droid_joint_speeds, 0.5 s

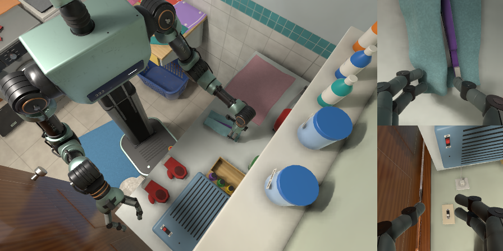R joints -4 12 137 7 -83 -81, 511 -260 1211, 77 0 -64, 0 100 0, 45, tips 0 -32 145, 12 31 146, -12 30 146. L joints 12 18 71 17 -84 -85, 475 375 900, 0 0 -100, -18 98 0, 42, tips 0 29 145, 12 -34 147, -12 -27 146. Torso joints 938. Base. Camera 617 -85 2033, -28 24 -93, 65 76 0

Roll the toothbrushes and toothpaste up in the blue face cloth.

[0.00, 0.00, 0.00, 0.00, 0.00, 0.00, 0.64, 0.000, 0.000, 0.000, 0.000, 0.000, 0.000, 0.000, 0.000, 0.000, -0.03, 0.00, 0.14, -0.04, -0.11, 0.06, 0.62, 0.000, 0.010, 0.000, 0.000, -0.006, 0.000, 0.000, -0.008, 0.000, 0.000, 0.000, 0.000, 0.000]
